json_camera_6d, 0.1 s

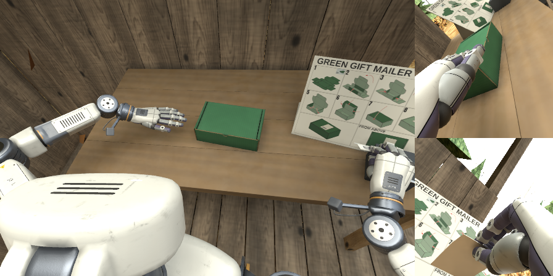R 450 36 587, 38 -39 84, 9 -89 -46, 0, tips 15 41 124, 21 51 126, 4 52 125, -12 49 121, -27 49 110. L -172 -22 862, 43 54 73, -90 27 34, 29, tips 55 -104 74, 27 -142 99, 4 -153 102, -18 -145 97, -40 -123 85. Base. Camera 1533, -10 -60 -80
{"right": {"position": [0.450, 0.036, 0.587], "rotation": [-0.918, -0.254, 0.303, 0.095, -0.885, -0.456], "gripper": 0.000, "thumb": [0.015, 0.041, 0.124], "index": [0.021, 0.051, 0.126], "middle": [0.004, 0.052, 0.125], "ring": [-0.012, 0.049, 0.121], "little": [-0.027, 0.049, 0.110]}, "left": {"position": [-0.172, -0.022, 0.862], "rotation": [0.015, 0.800, -0.600, -0.902, 0.270, 0.337], "gripper": 0.029, "thumb": [0.055, -0.104, 0.074], "index": [0.027, -0.142, 0.099], "middle": [0.004, -0.153, 0.102], "ring": [-0.018, -0.145, 0.097], "little": [-0.040, -0.123, 0.085]}, "base": [0.000, 0.000, 0.000]}

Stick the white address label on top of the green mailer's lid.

{"right": {"position": [0.405, 0.016, 0.611], "rotation": [-0.925, -0.240, 0.293, 0.087, -0.887, -0.453], "gripper": 0.000, "thumb": [0.017, 0.050, 0.120], "index": [0.020, 0.044, 0.123], "middle": [0.005, 0.049, 0.123], "ring": [-0.012, 0.048, 0.121], "little": [-0.027, 0.049, 0.110]}, "left": {"position": [-0.172, -0.022, 0.862], "rotation": [0.015, 0.800, -0.600, -0.902, 0.271, 0.338], "gripper": 0.029, "thumb": [0.055, -0.104, 0.074], "index": [0.027, -0.145, 0.095], "middle": [0.004, -0.153, 0.102], "ring": [-0.018, -0.145, 0.097], "little": [-0.041, -0.122, 0.085]}, "base": [0.000, 0.000, 0.000]}
